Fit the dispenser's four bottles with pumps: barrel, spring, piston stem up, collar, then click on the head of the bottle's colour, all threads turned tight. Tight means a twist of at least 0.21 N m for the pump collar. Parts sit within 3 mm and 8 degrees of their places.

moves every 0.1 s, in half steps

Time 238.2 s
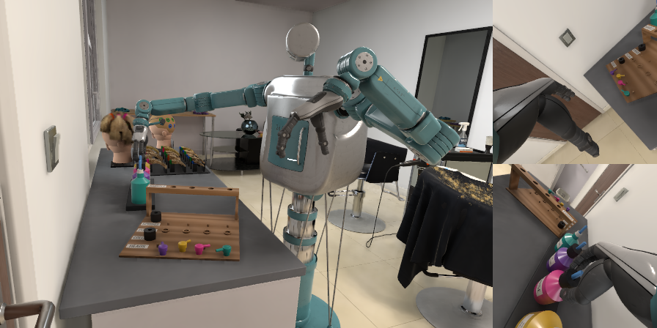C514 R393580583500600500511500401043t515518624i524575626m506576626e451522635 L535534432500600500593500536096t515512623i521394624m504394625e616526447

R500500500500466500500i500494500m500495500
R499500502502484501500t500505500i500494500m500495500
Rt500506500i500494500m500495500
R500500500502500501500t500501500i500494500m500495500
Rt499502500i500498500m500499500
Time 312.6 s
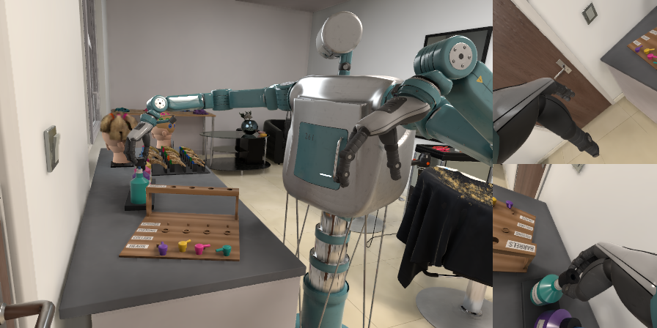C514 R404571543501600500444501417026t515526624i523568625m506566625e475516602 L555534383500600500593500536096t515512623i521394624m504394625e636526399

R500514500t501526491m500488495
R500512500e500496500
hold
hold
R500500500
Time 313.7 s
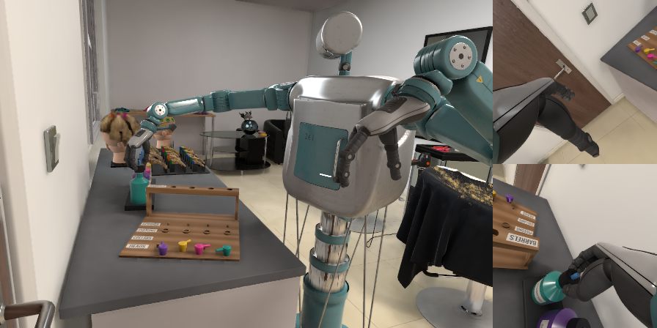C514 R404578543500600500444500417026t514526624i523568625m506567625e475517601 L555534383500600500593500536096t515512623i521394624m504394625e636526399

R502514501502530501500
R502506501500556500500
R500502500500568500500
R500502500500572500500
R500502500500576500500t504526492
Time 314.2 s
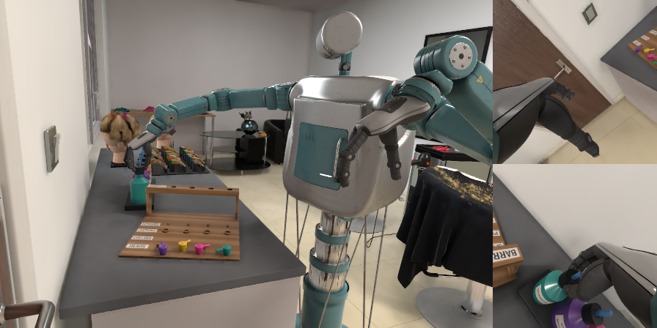C514 R404580543500600500409500458026t513526624i523568625m506567625e476515604 L555534383500600500593500536096t515512623i521394624m504394625e636526399

R500502500500580500500
R500502500500592500500
R498502499500602500500
R498502499500606500500
R498502499500608500500
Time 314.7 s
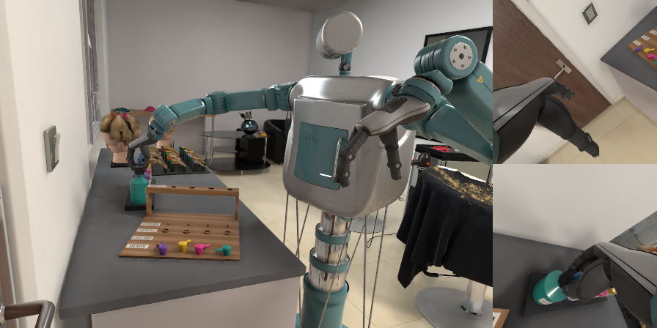C514 R404580543500600500410500544027t514525624i523567625m506566625e471519592 L555534383500600500593500536096t515512623i521394624m504394625e636526399

R497502501500608500500e476512401
R498502499500604500500
R500502500501598498500
R500502500501590498500t504523493i499490497m499489496
R502500501501558498500t502510498i500496499m500496499
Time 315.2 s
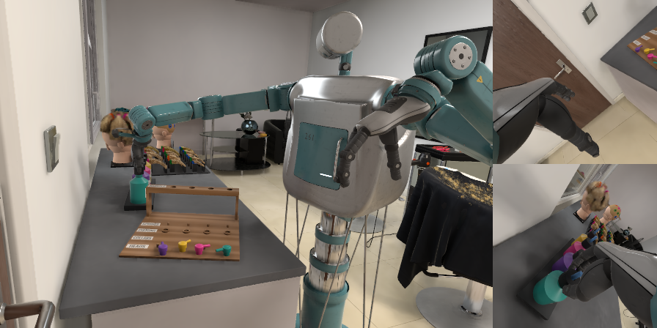C514 R404580543500600500471500596027t514525624i523567625m506566625e467522565 L555534383500600500593500536096t515512623i521394624m504394625e636526399

R503500499500520500500t500499500i500501500m500501500
R503500499500496500500
R502500501500486500500t499498500i499501500m500501500
R500500500500458500500t499498500i500502500m500502500
R500500500500426500500t499496500i500504500m500505500e501490591
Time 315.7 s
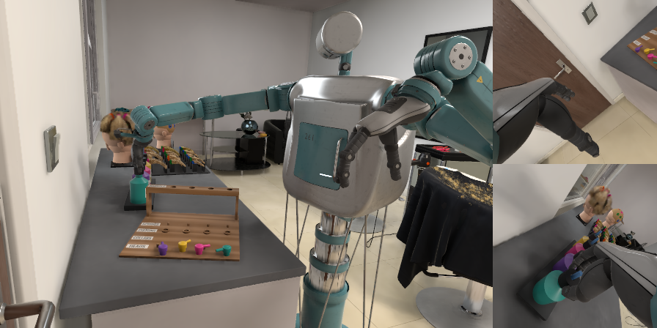C514 R404580543500600500466500594032t514522625i523570625m506568625e467522567 L555534383500600500593500536096t515512623i521394624m504394625e636526399

R500500500500406500500t500494500i500508500m500509500
R502502501500402500500t501495500i500506500m500507500
R501500498498400499500i500502500
R501500498498400499500t501499500
R500500500498402499500t501500500e526480575
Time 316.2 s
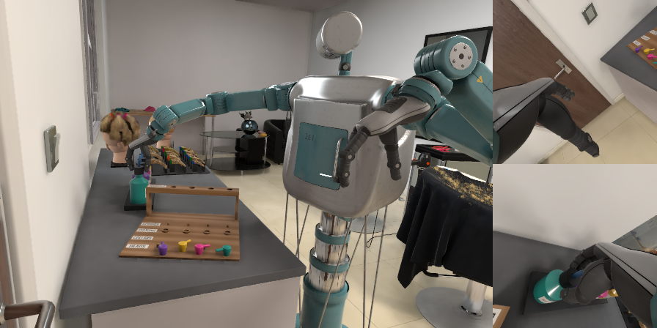C514 R404580543500600500405500531045t514517625i524576625m506577625e472519593 L555534383500600500593500536096t515512623i521394624m504394625e636526399

R500500500498402499500
R498498499498406499500
R497498501497414501500
R497498501497420501500
R499500502500424500500
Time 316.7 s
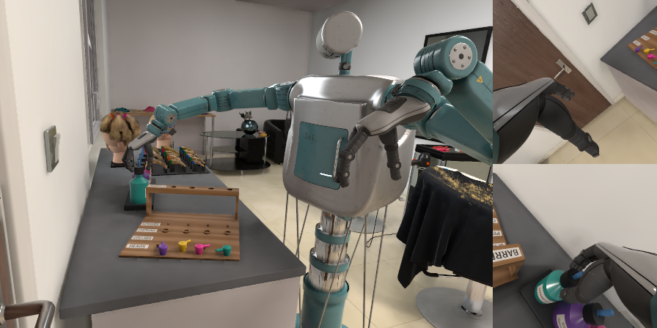C514 R405580543500600500417500445045t515517625i524576625m506577625e477516604 L555534383500600500593500536096t515512623i521394624m504394625e636526399

R497500501500428500500
R498500499500428500500
R500500500500424500500
R501500498497424501500t500504500i500497500m500496500
R502500496497442501500t500506500i500495500m500495500
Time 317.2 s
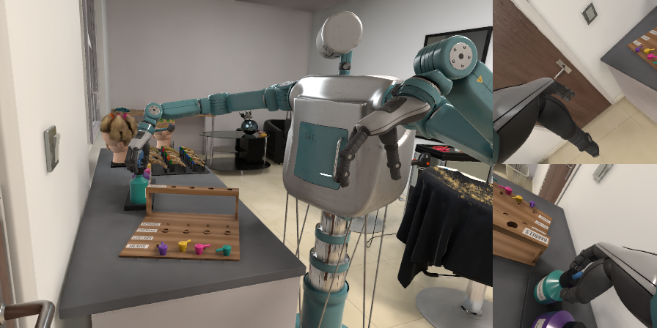C514 R404580543500600499468499405041t515519625i524574625m506575625e473520596 L555534383500600500593500536096t515512623i521394624m504394625e636526399

R501500498500464500500m500495500
R500498500502482501500t500505500i500496500m500495500
Rt500504500i500496500m500495500
Rt500505500i500496500m500495500
Rt500500499i500496500m500500499
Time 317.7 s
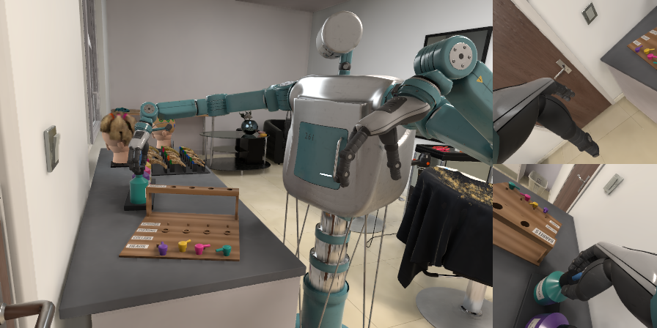C514 R404580543500600500480500402030t515524625i524569625m506570626e472521591 L555533383500600500593500536096t515512623i521394624m504394625e636526399

R499502502500508500500t500502499i501500500m500498499
R499502502500538500500t501512497i500496499m500493498
R499502502503566499500t502522495i499492498m500489497e521476559
R501500503500576500500i498491498
R502500501500574500500t501522494i498490497m499488496
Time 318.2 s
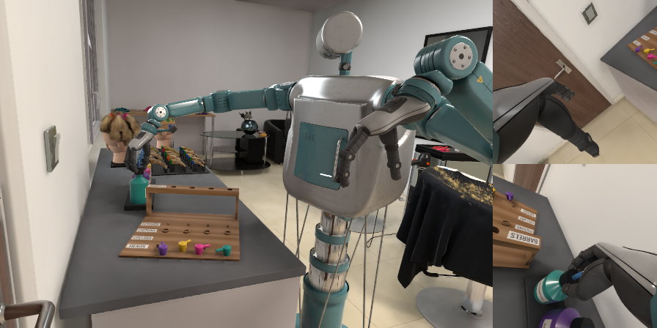C514 R404580543500600501438501422027t516527624i524568625m507569626e475517601 L555534383500600500593500536096t515512623i521394624m504394625e636526399

R500502500500572500500t502523492i498488496m499486495
R500502500498572499500t502524492i498487496
R502502501498574499500
R499500502500576500500
R499500502500586500500
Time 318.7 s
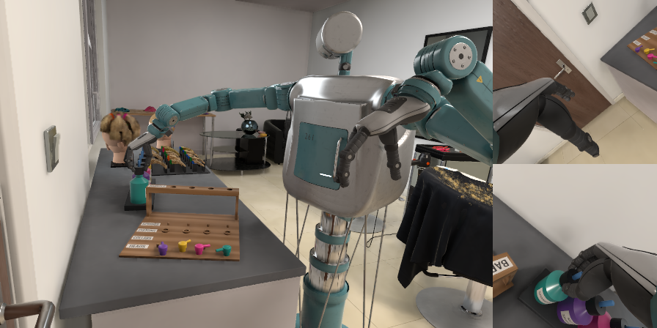C514 R404580543501600500402501478026t516527624i524568625m506569625e476516603 L555534383500600500593500536096t515512623i521394624m504394625e636526399

R499502502500598500500
R499502502500606500500
R499500502502608501500
R501500503502608501500
R501500503500606500500e479508400
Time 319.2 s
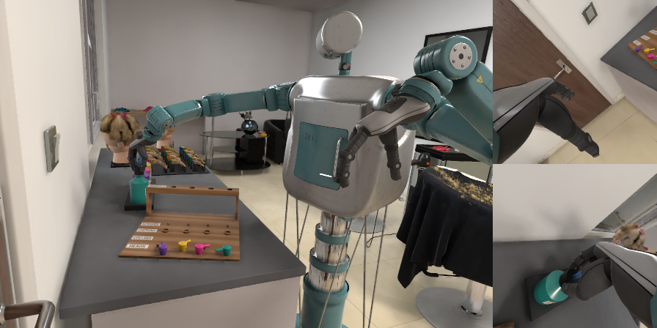C514 R404580543500600499427500568026t517527624i524568625m506568625e469520585 L555534383500600500593500536096t515512623i521394624m504394625e636526399

R501500503500600500500
R501500503503594499500t499525491
R502500501501574498500t499515496i499493498m500492497
R502500501500536500500t500503500i500499500m500499500
R502500501502506501500t501499500i500501500m500501500
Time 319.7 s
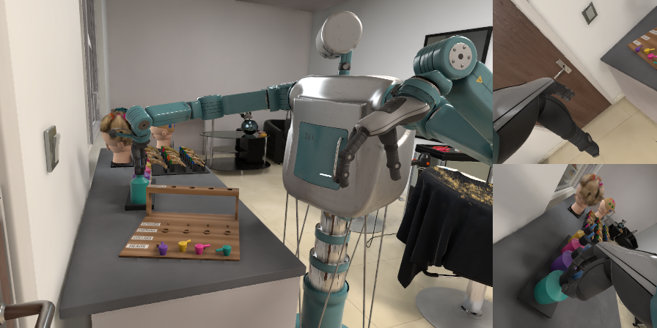C514 R404580543500600500480500598029t516525625i524568625m506569626e467521561 L554534383500600500593500536096t515512623i521394624m504394625e636526399

R502500501502492501500t501499500i500501500m500501500
R500500500500474500500t500499500i500502500m500502500
R499500502500440500500t500498500i500502500m500502500
R499500502500414500500t499492500i499508500m500507500
R499500502498404499500t499493500i499506500e511484606
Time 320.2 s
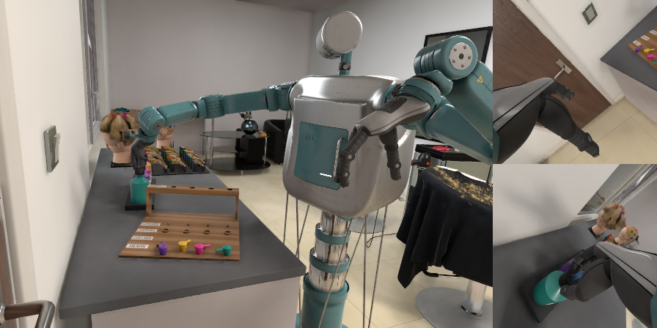C514 R404580543500600501436500577040t517520625i524575625m506575626e468521575 L555533383500600500593500536096t515512623i521394624m504394625e636526399

R500500500498402499500t498495500
R500500500498402499500m500501500
R502502501500402500500
R500500500498402499500
R500500500498404499500
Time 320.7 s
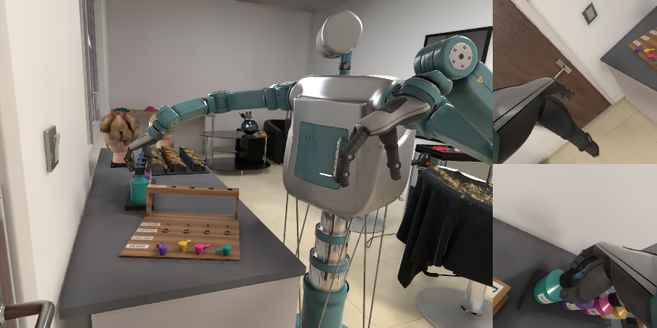C514 R405580543501600501400501497045t515517625i523576625m506577626e474518598 L555534383500600500593500536096t515512623i521394624m504394625e636526399

R497498501497412501500
R497498501497418501500e510486524
R497500501498424499500
R496498500499428502500
R497498501499428502500
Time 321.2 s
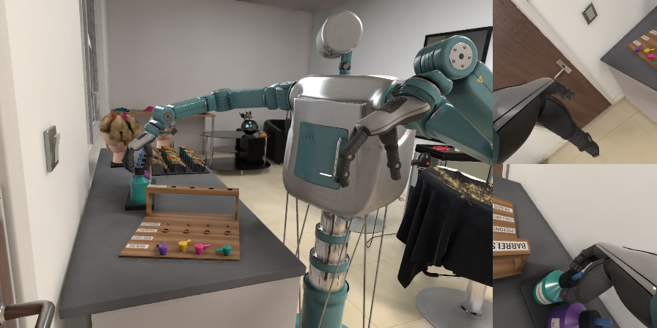C514 R404580543500600500423500436045t515517625i523576625m506577626e476516603 L555534383500600500593500536096t515512623i521394624m504394625e636526399

R500498500500426500500
R501500498500424500500
R501500498500434500500t500506500i500495500m500494500
R501500498500452500500
R501500498500472500500t500506499i500495500m500494499
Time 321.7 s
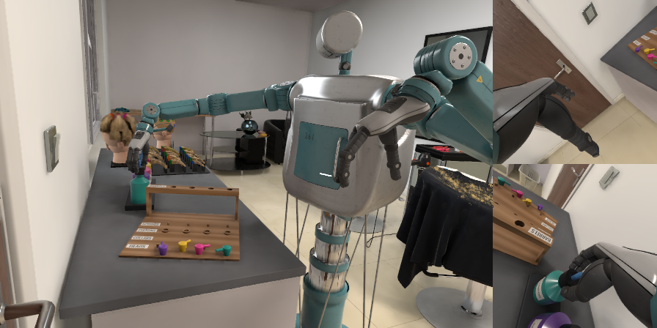C514 R404580543500600500472500404037t515521625i523573625m506573626e472520594 L555534383500600500593500536096t515512623i521394624m504394625e636526399

Rt500506499i500495500m500494499
R500500500500498500500t500500499i500495500m500494500
Rt500499500i500495500
Ri501500500m501500500
R499500502502518501500t501511498i500497499m500497498
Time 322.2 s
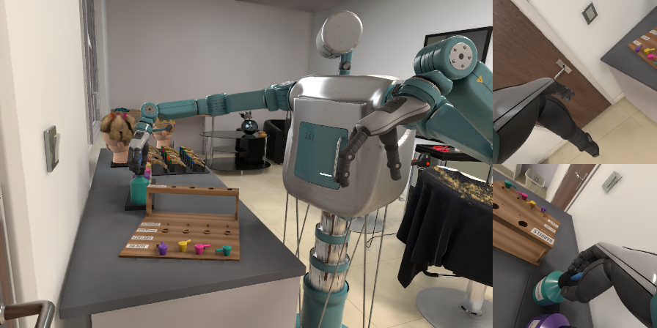C514 R404580543500600500475500403031t515521624i524568625m506567625e472521592 L555534383500600500593500536096t515512623i521394624m504394625e636526399

R498502504502550501500t502522495i499492498m500492497
R501502503500572500500t502527492i498488496m499489495
R502500501500576500500t502524493
R501500498498574499500t502524492i498486496m500487495
R501500498498574499500
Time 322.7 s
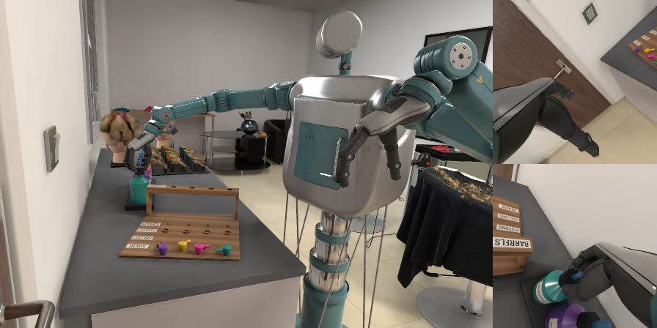C514 R404580543500600501427501431027t516525624i524567625m506566625e476517603 L555534383500600500593500536096t515512623i521394624m504394625e636526399

R501500498498578499500m500488496
R501500498500582500500
R501500498500590500500
R499500497500598500500
R499500497500604500500
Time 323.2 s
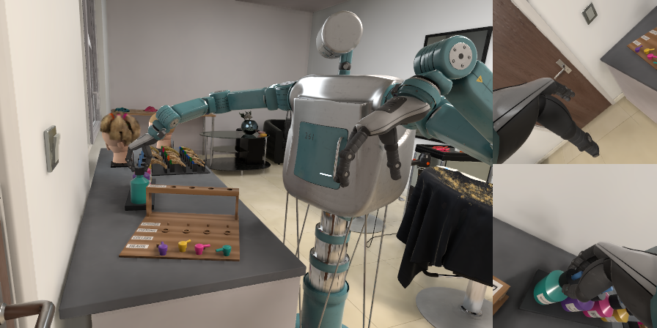C514 R404580543500600500401500513026t515526624i524567625m506566625e474518599 L555533383500600500593500536096t515512623i521394624m504394625e636526399

R499500497500606500500
R498500499500606500500
R499500497501606498500
R501500498501604498500
R501500498501596498500
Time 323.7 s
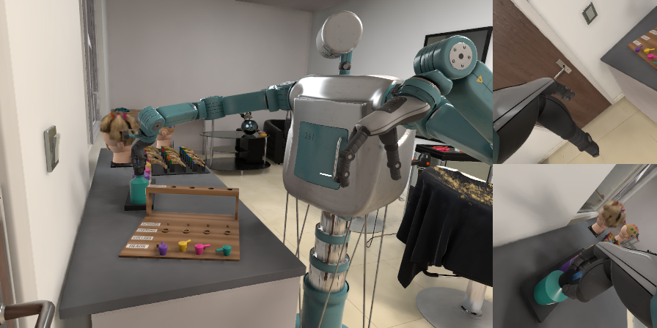C514 R404580543499600499453500588026t515525624i524566625m506566625e468523575 L555534383500600500593500536096t515512623i521394624m504394625e636526399

R503500499501582498500t502518495i499491498m500491497
R503500499501546498500t501505499i500497499m500497499
R503500499501512498500t500499500i500501500m500501500
R503500499501494498500t500499500i499501500m500501500
R503500499500482500500t500498500i499502500m500502500
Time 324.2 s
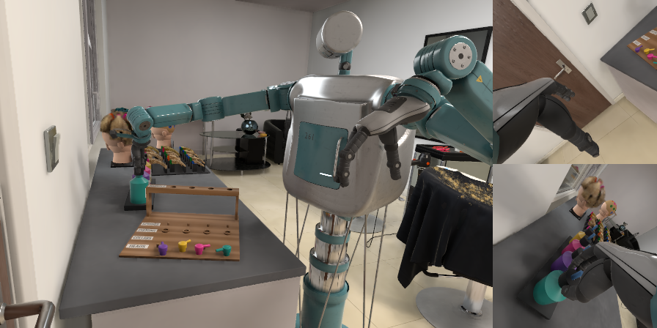C514 R404580543500600500475500597031t515523624i524569625m506568625e468523562 L555533383500600500593500536096t515512623i521394624m504394625e636526399

R501500498500448500500t500498500i500502500m500502500e497496569
R500500500500416500500t500494500i500506500m500507500
R502502501498398499500i500506500m500509500
R502502501499392497500m500507500
R503500499500390500500t500499500m500502500e525480602
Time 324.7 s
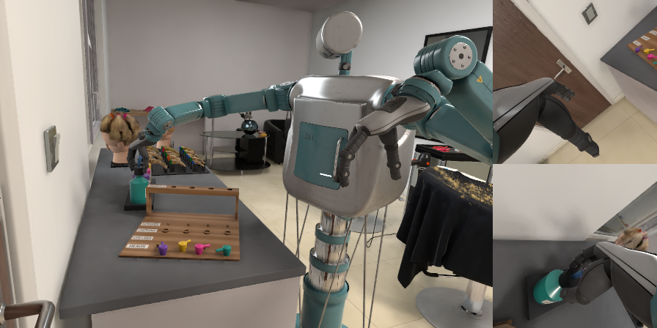C514 R404581543500600500412500547045t515517624i524576625m506577625e470522586 L555533383500600500593500536096t515512623i521394624m504394625e636526399

R501500498500390500500
R500498500498392499500
R500500500498394499500
R500500500498404499500e515482535
R497500501498418499500
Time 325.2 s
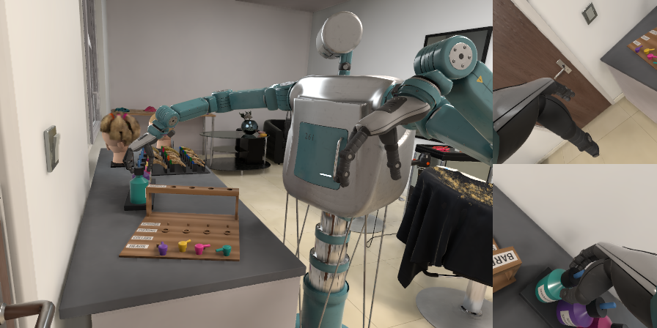C514 R405581543501600501407501463044t515517624i524576625m506577625e476517603 L555533383500600500593500536096t515512623i521394624m504394625e636526399

R496496500497428501500
R497498501497430501500
R497500501500428500500
R498500499500428500500i500499500m500499500
R499498497499438502500t500505500i500495500m500495500
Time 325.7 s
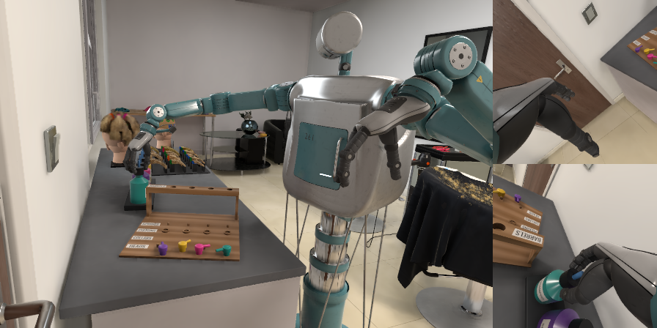C514 R404580543500600500454500411044t515518624i524576625m506576625e475519600 L555534383500600500593500536096t515512623i521394624m504394625e636526399

R501500498499456502500m500495500
R503500499500474500500i500495500m500495500
Rt500504500i500495500m500495500
Ri500495500m500495500
Rt500503500i500495500m500498500
Rt499500500i499499500
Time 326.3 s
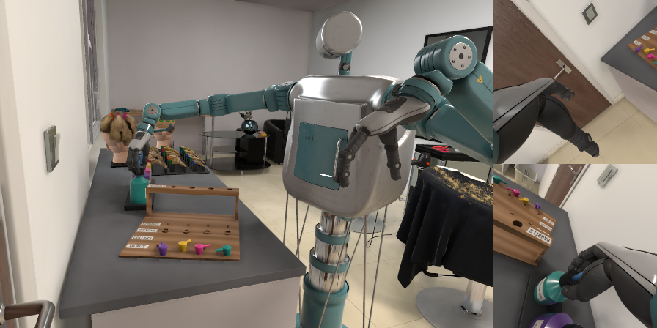C514 R404580543500600500469500405030t515523624i524568626m506569626e473521595 L555534383500600500593500536096t515512623i521394624m504394625e636526399

R499502502500520500500t501510498i499495499m500494498
R499502502500550500500t502519495i498491497m500490496
R499502502502570501500t502518495
R499500502500572500500t501519495i499490497m500490496
R501500503500572500500t501520494i499489497m499489496e510478524
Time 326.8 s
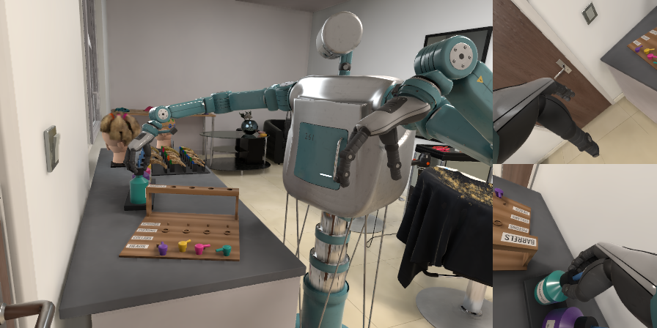C514 R404581543500600500432500427027t516526624i524567625m507568625e476518602 L555534383500600500593500536096t515512623i521394624m504394625e636526399

R501500503500572500500t502523493i498488497m499487496
R501500503500578500500m499487495e501510498
R501500503500586500500i498488496
R499500502500592500500
R499500502500598500500
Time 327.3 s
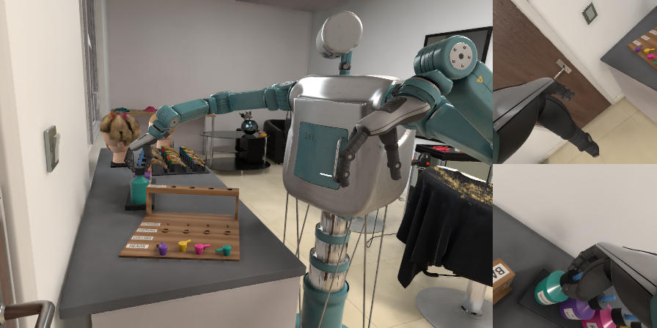C514 R405581543501600500401501484026t516526624i524566625m506568625e475519600 L555534383500600500593500536096t515512623i521394624m504394625e636526399

R499500502502602501500
R499500502502604501500
R499500502500602500500
R500500500500602500500e479506400
R502500501502596501500
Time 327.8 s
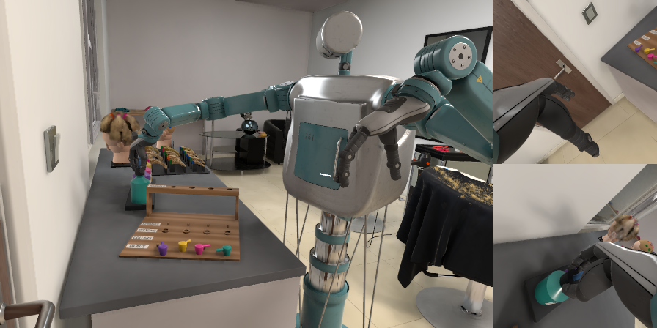C514 R404581543500600499436501577026t516526624i524566625m506568625e469524579 L555533383500600500593500536096t515512623i521394624m504394625e636526399

R503500499503590499500
R503500499501572498500t500514496i499493498m500493497e499490404
Rt500502500i500499500m500499500
R501498498499504502500t500499500i500501500m500501500
R500500500499490502500t500498500i500501500m500501500
